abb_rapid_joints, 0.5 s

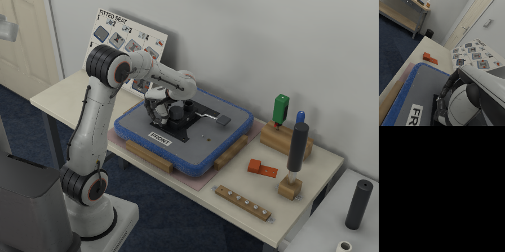R joints 14 19 113 39 59 -126, 586 28 74, 2 7 -100, 51 86 7, 0, tips 25 52 154, 26 79 156, 9 63 91, -14 60 81, -31 58 74. Torso joints 420. Base. Camera -748 -687 1298, 71 30 -64, 40 -92 0
MoveAbsJ [13.8,19.3,112.7,38.9,59.1,-125.9], vmax, fine, tool0;
g_MoveTo 0.0;
Set_thumb [24.6,52.3,154.3];
Set_index [26.1,79.3,156.4];
Set_middle [9.4,62.9,91.3];
Set_ring [-14.3,60.0,81.4];
Set_little [-30.8,58.5,74.2];
Set_torso [419.8];
Set_base [0.0,0.0,0.0];

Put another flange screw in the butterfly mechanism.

g_MoveTo 6.3;
Set_thumb [24.5,46.1,154.3];
Set_index [24.9,86.8,156.2];
Set_middle [8.9,62.2,102.9];
Set_ring [-14.3,58.0,87.4];
Set_little [-29.4,54.6,80.4];
Set_base [-0.1,0.0,0.0];
